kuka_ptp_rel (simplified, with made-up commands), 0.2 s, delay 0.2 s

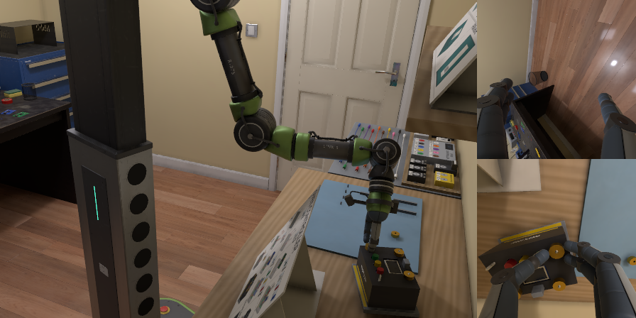R joints 64 12 80 -40 -91 -92, 221 -665 955, 0 1 -100, 89 46 0, 22, tips 0 -20 144, 12 20 146, -12 19 146. L joints 81 -1 88 0 -83 -46, 217 647 918, 54 41 -74, -62 -40 -67, 126, tips 0 75 145, 12 -74 147, -12 -74 147. Torso joints 822. Base. Camera -751 -1027 1620, 69 59 -41, 66 -75 3

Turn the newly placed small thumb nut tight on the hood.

R: PTP_REL {A1 2.83, A2 -2.89, A3 3.42, A4 12.42, A5 11.54, A6 -25.09}
R: GRIP(25.9)
R: SET_thumb({thumb_x 0.0, thumb_y 0.0, thumb_z 0.9})
R: SET_middle({middle_x 0.0, middle_y 1.2, middle_z 1.0})
